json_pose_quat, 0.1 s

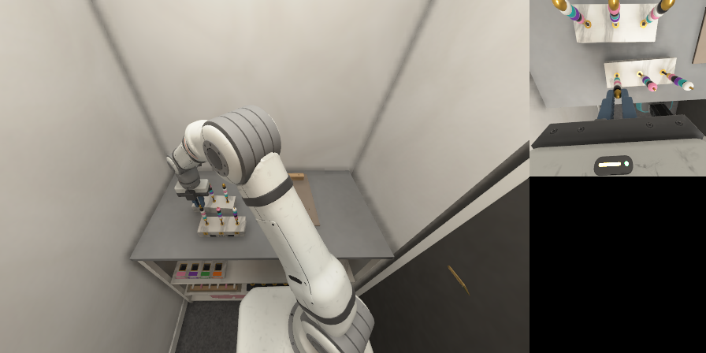R 457 399 1041, 1 0 -100, 0 -100 0, 12. Base. Camera 6 148 1617, 72 -2 -69, -3 -100 0
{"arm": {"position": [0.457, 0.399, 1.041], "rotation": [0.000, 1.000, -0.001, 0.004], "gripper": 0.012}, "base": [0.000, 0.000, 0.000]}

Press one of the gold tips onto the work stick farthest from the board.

{"arm": {"rotation": [0.000, 1.000, -0.001, 0.005], "gripper": 0.000}}
